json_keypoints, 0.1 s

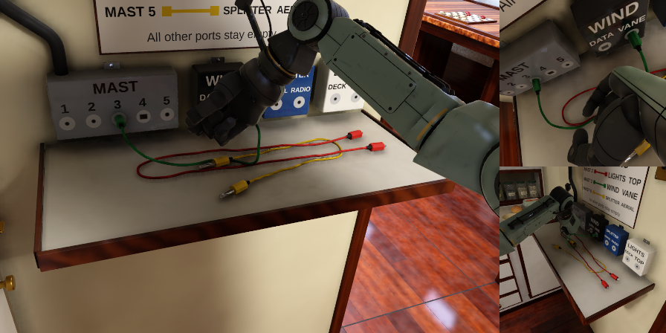R 709 134 91, 14 85 -50, 60 -47 -64, 12, tips 22 35 129, 23 78 130, 8 52 90, -14 48 80. Camera 160 463 415, 65 -55 -52, -62 -79 6
{"arm": {"points": [692.7, 31.4, 151.6, 699.7, 141.4, 101.6, 718.6, 126.5, 81.3], "thumb": [22.1, 34.7, 129.1], "index": [23.2, 78.2, 130.4], "middle": [8.1, 52.4, 89.5], "ring": [-13.8, 48.4, 80.1]}}

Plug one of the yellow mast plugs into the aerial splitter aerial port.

{"arm": {"points": [687.2, 26.8, 151.7, 685.6, 132.6, 93.0, 707.3, 118.5, 75.3], "thumb": [22.2, 34.7, 129.1], "index": [23.0, 77.9, 130.4], "middle": [8.1, 52.4, 89.7], "ring": [-13.7, 48.3, 80.1]}}
